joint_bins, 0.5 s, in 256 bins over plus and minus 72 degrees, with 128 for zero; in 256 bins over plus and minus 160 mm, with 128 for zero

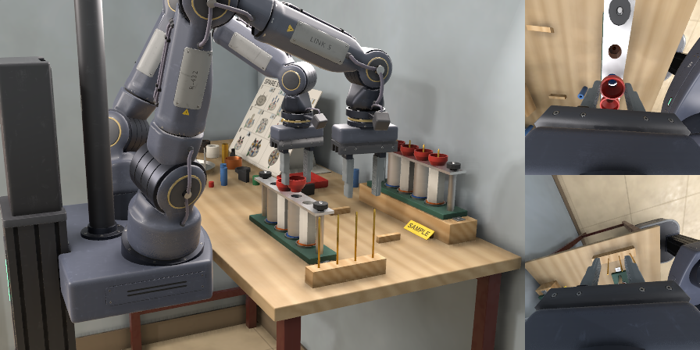R joints -14 8 -26 103 -18 66 94, 392 -332 206, 0 0 -100, -99 16 0, 44. L joints -42 39 -3 95 -16 60 -40, 401 -42 155, 0 1 -100, -100 -2 0, 44. Torso joints 506. Base. Camera -245 -1334 549, 39 89 -26, 92 -40 0

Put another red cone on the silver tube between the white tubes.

128 128 128 128 128 128 128 101 128 128 128 128 128 127 128 79 128 128 128 128
